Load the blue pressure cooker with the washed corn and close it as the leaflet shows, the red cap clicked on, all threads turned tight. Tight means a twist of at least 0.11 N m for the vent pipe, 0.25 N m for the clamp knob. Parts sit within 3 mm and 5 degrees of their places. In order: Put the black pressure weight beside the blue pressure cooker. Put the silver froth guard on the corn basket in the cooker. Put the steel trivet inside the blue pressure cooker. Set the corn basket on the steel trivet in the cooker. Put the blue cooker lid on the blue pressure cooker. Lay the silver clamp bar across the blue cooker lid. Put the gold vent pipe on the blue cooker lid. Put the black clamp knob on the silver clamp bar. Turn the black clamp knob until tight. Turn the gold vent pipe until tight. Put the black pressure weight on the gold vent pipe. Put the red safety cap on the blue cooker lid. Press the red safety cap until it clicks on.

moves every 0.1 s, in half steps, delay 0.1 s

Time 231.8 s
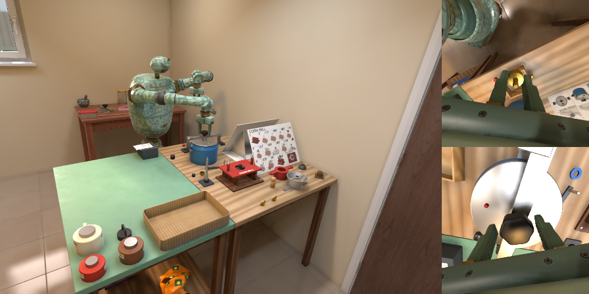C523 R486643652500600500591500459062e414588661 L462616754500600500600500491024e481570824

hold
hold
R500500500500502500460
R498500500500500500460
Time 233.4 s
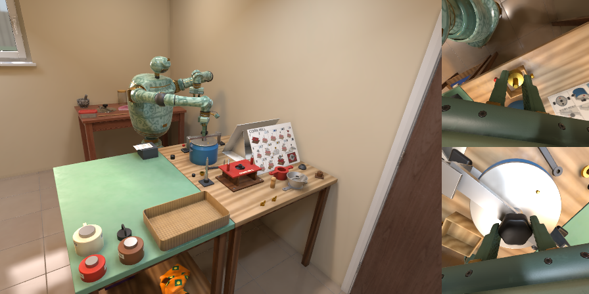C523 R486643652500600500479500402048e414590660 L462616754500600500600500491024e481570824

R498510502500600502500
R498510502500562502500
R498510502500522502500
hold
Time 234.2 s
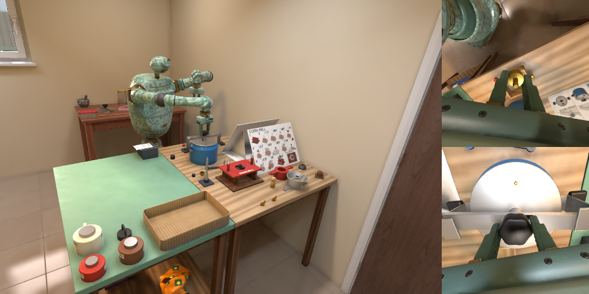C523 R486643652500600500426500433048e414591660 L461616754500600500600500491024e481570824

R498510502500518502500
hold
hold
R498506502
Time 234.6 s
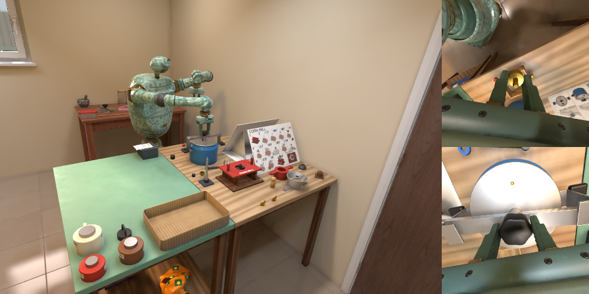C523 R486643652500600500420500440048e414591660 L462616754500600500600500491024e481570824

R498502502
R498500502500498502500
R498498500500492500500
R498498500500488500500
R500498500500486500500
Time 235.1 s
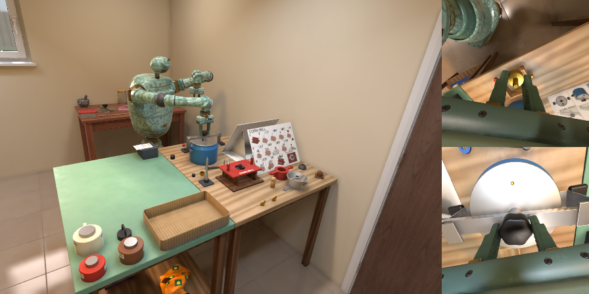C523 R486643652500600500422500437048e414591660 L462616754500600500600500491024e481570824

R500498502500488500500
hold
R498498500500496500500
hold
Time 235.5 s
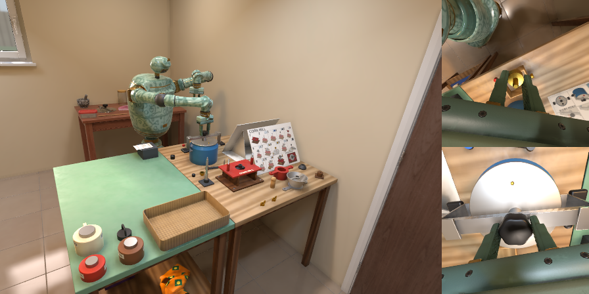C523 R486643652500600500426500433048e414591660 L462616754500600500600500491024e481570824

hold
R498498500500500500514
hold
hold
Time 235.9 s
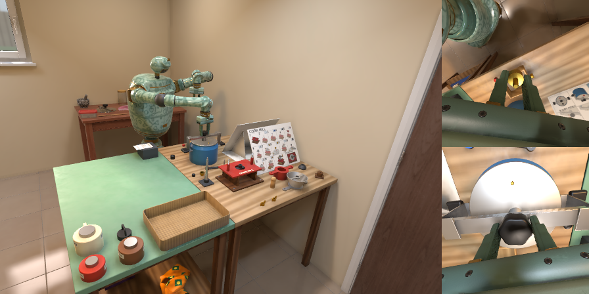C523 R486643652500600500427500432061e414591660 L462616754500600500600500491024e481570824

hold
R500498500
R500492500
R498482502
R498470502
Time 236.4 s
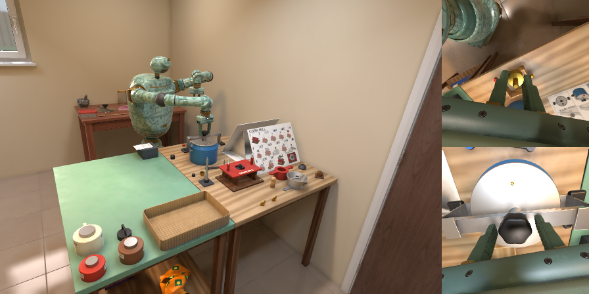C523 R486642652500600500427500432062e414590661 L462616754500600500600500491024e481570824

R500458500
R500452500
R498454500
R498470500
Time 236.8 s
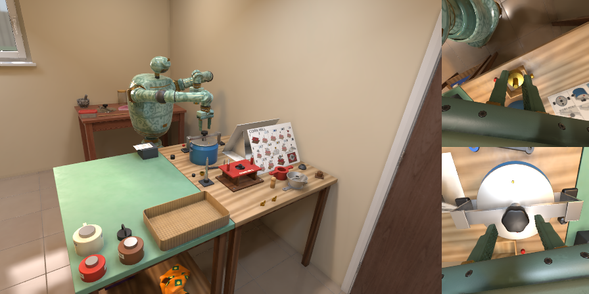C523 R486633652500600500427500432062e414586662 L462616754500600500600500491024e481570824

hold
hold
hold
B500501498
B501502491
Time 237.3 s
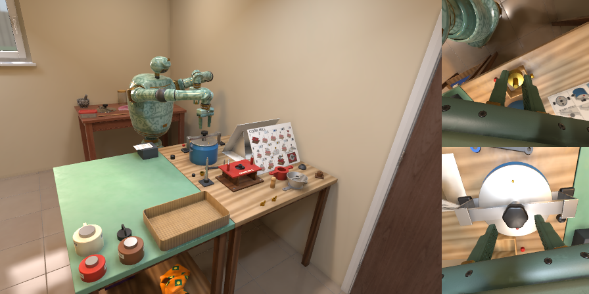C523 R486630652500600500427500432062e415584663 L462616754500600500600500491024e481570824

B503505481
B505508471
B506510461
B507512453
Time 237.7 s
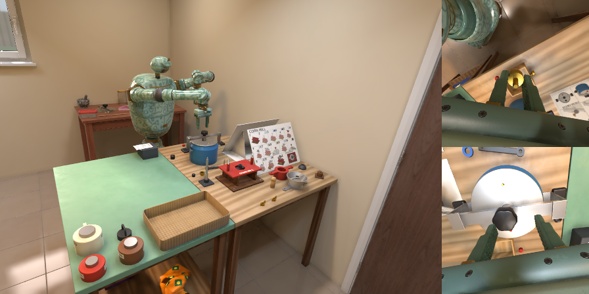C523 R481630647500600500423500436062e411584661 L462616750500600500599500486024e486570819

R498498500 B508514445
B510516438
B511518432
B512519428
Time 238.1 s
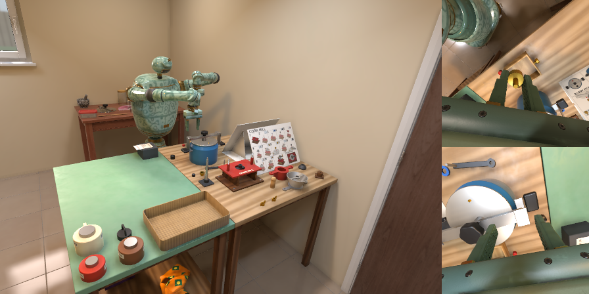C523 R465630633500600500414500450062e397584659 L463616738500600500595500470024e497570801

B512520424
B512520422
B513520421
B513520422
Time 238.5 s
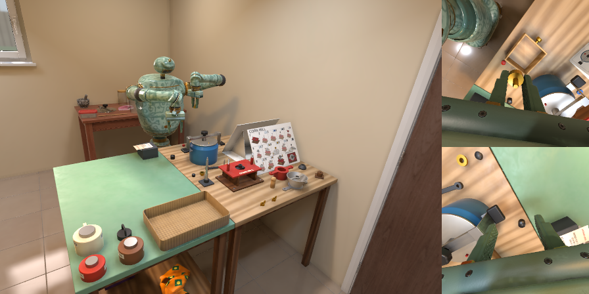C523 R438630618500600500404500471062e379584659 L461616720500600500586500448024e509570775

B512520423
B512519426
B511518431
B510516436
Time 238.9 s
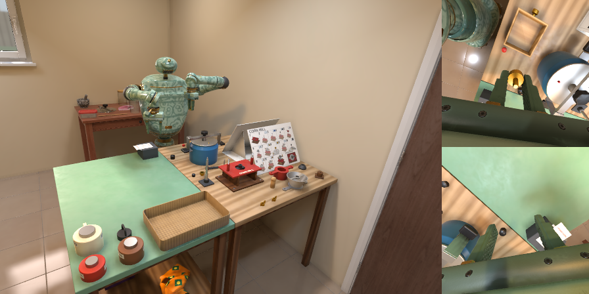C523 R412630610500600500400500492062e360584663 L456616705500600500573500432024e514570745

B509515442
B508513450
B506511458
B505508467
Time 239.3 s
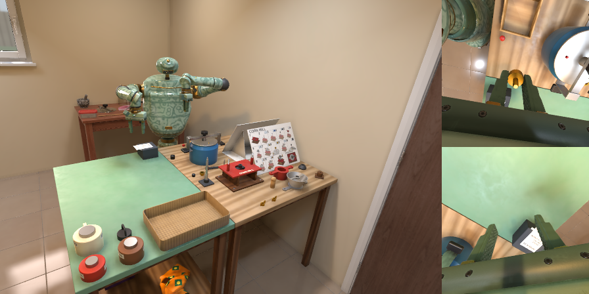C523 R385630608500600500401500512062e347584669 L447616692500600500557500418024e513570722

B504506477
B502504487
hold
hold
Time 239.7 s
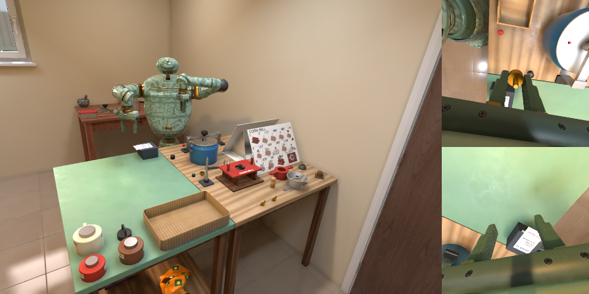C523 R375631608500600500402500520062e342584673 L444616687500600500551500414024e512570713

hold
hold
hold
hold
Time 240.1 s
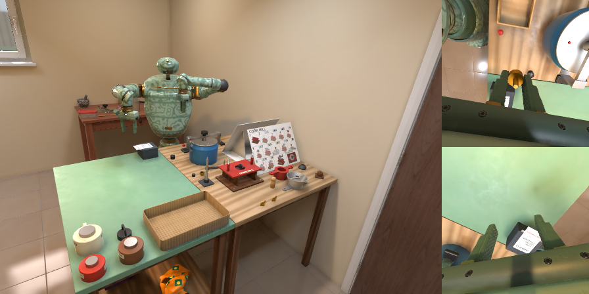C523 R375630608500600500402500520062e342584673 L444616688500600500551500414024e512570713

L519498486
L542498465500498500500
L566498442500496500500
L583498427
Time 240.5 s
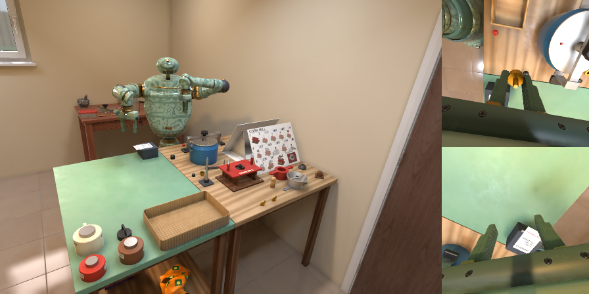C523 R375630608500600500402500520062e342584673 L450616682500600500552500414024e514571714

L590502422500496498500
L590506422
L590516420498496498500
L588526420498494498500
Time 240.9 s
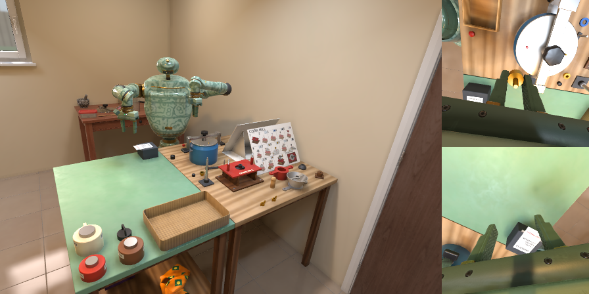C523 R375630608500600500402500520062e342584673 L469617664500600501554501416024e518576716

L586536420
L582542423498496498500
L573548432
L560552443498498498500
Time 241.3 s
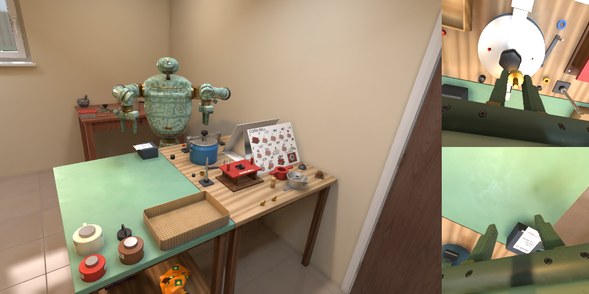C523 R375630608500600500402500520062e342584673 L487626647500600501557501418024e517584712

L536550466
L511544487
L500526498
hold
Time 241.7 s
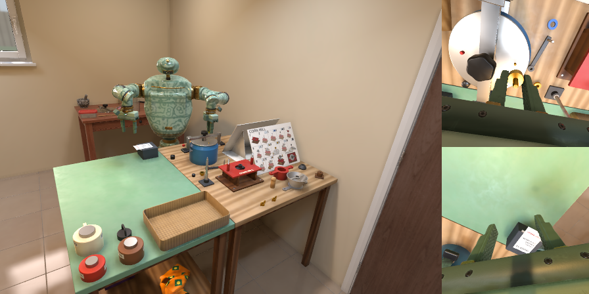C523 R375630608500600500402500520062e342584673 L494636640500600500557500418024e514591709

hold
hold
L498508500
L498522500
L496536498
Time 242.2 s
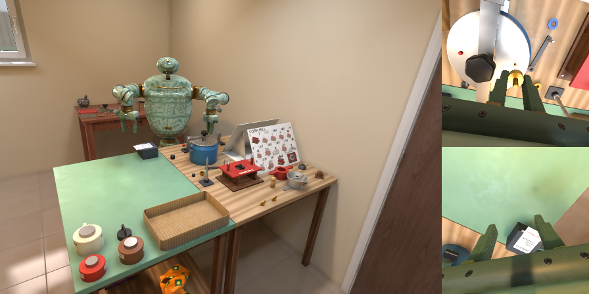C523 R375630608500600500402500520062e342584673 L494637640500600500557500418024e515593709

L496548498
L496550498
L498544500
L498532502
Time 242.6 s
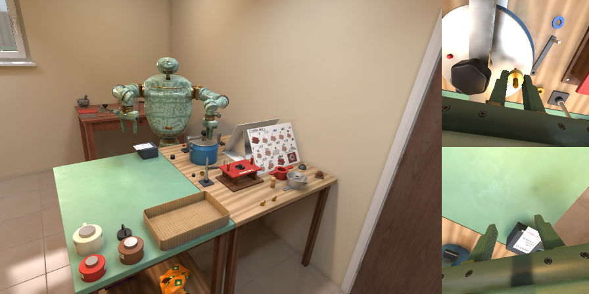C523 R375630608500600500402500520062e342584673 L493647640500600500557500418024e514598709

L500520502
L500512500
L500506502
hold
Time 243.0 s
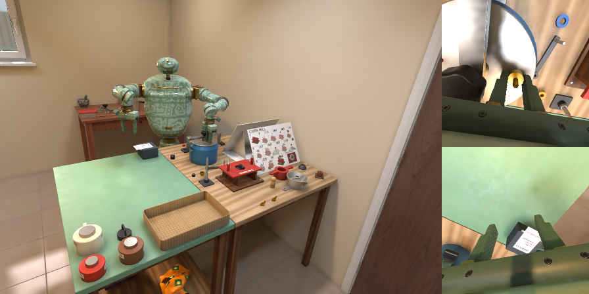C523 R375630608500600500402500520062e342584673 L493653639500600500557500418023e514601709

hold
L500502502
L500504502
hold
hold
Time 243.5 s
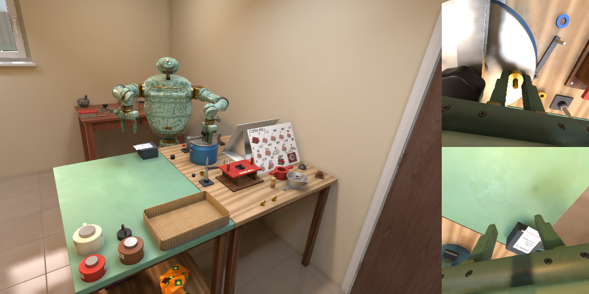C523 R375630608500600500402500520062e342584673 L493653639500600500557500418022e514601709

L500502502500548500500
L500502502500594500500
L500502502502610500500
L500502502502614500500
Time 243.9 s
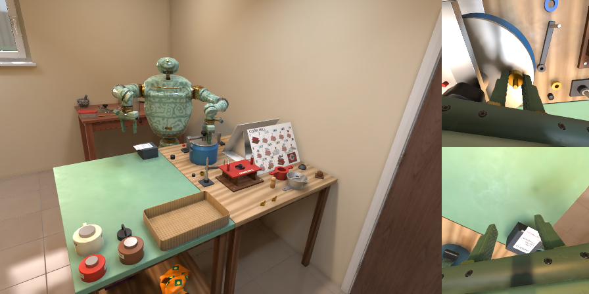C523 R375630608500600500402500520062e342584673 L493653640500600500516500401022e514603709

L500502500500614500500
L500502500500614500500
L500502500502614500500
L500502500502614500500
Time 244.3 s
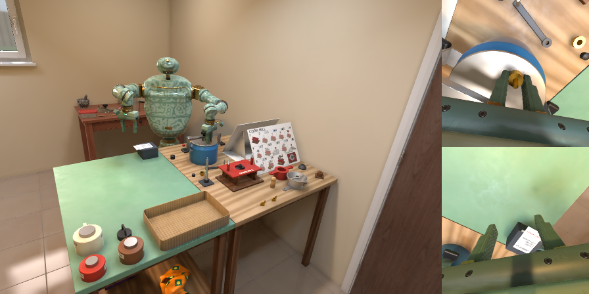C523 R375630608500600500402500520062e342584673 L493653640500600500436500423022e513607709

L500502500500614500500
L498502500500614500500
L498502500502612500500
L498502500502612500500
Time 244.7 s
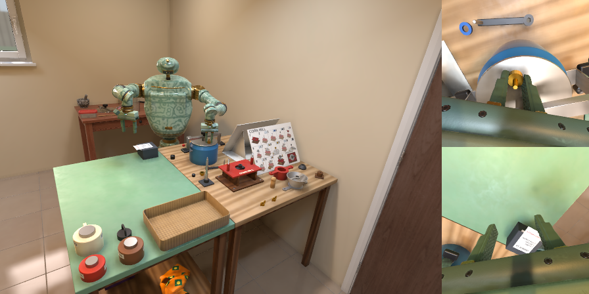C523 R375630608500600500402500520062e342584673 L493653640500600500400500498022e512611709

L498500500500614500500
L498498500500606502500
L498498500500566502500
L498498502500524500500
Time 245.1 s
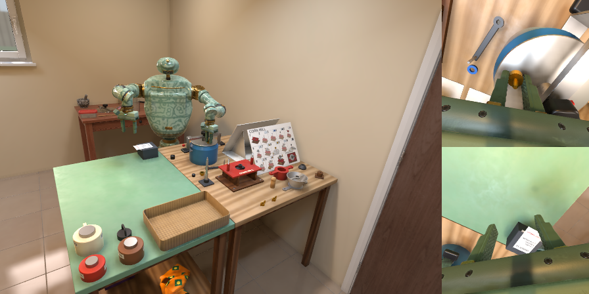C523 R375630608500600500402500520062e342584673 L493653639500600500428500569022e510615708

hold
hold
L498498502500500500510
L498498502500500500509
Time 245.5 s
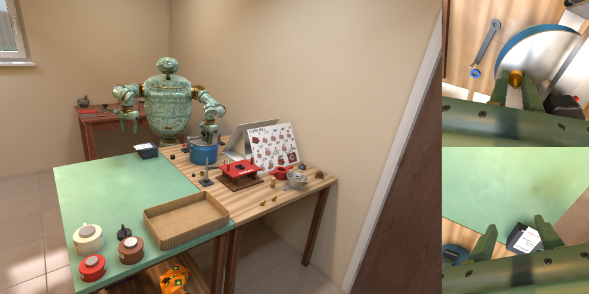C523 R375630608500600500402500520062e342584673 L493653639500600500431500573022e510615708

hold
L500498500
L500498500500492500500
L500498500500452500500
